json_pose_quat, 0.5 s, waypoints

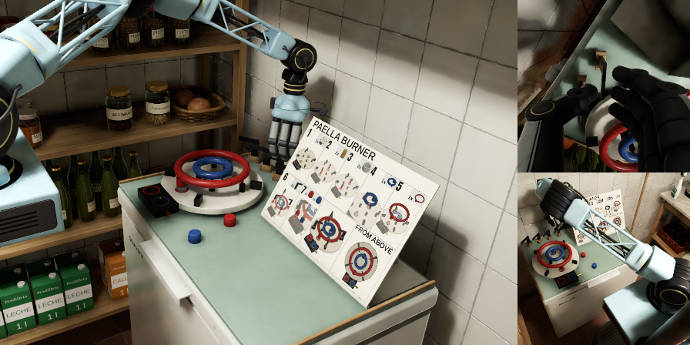R 867 166 985, -5 -5 -100, -82 -57 7, 17, tips 0 -21 176, 30 20 178, 0 20 178, -30 19 178. Base. Camera 20 -906 1623, 51 73 -46, 83 -55 5
{"arm": {"position": [0.867, 0.166, 0.985], "rotation": [0.034, 0.885, -0.465, -0.012], "gripper": 0.017, "thumb": [0.000, -0.021, 0.176], "index": [0.030, 0.020, 0.178], "middle": [0.000, 0.020, 0.178], "ring": [-0.030, 0.019, 0.178]}, "base": [0.000, 0.000, 0.000]}

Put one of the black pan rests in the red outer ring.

{"arm": {"position": [0.864, 0.163, 0.948], "rotation": [0.028, 0.887, -0.461, -0.013], "gripper": 0.018, "index": [0.030, 0.019, 0.178], "middle": [0.000, 0.019, 0.178]}}
